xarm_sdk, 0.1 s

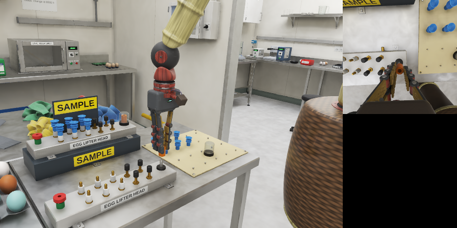R 461 338 968, -1 -1 -100, 7 -100 1, 19. Base. Camera -159 793 1319, 75 -59 -31, -60 -80 5
arm.set_servo_cartesian([461.5, 337.7, 967.9, 179.6, 0.5, 3.8])
arm.set_gripper_position(122)
base.move(0.0, 0.0, 0.0)

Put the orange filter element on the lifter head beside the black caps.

arm.set_servo_cartesian([461.3, 339.3, 964.9, 179.8, 0.5, 3.8])
arm.set_gripper_position(0)
base.move(0.0, 0.1, 0.0)
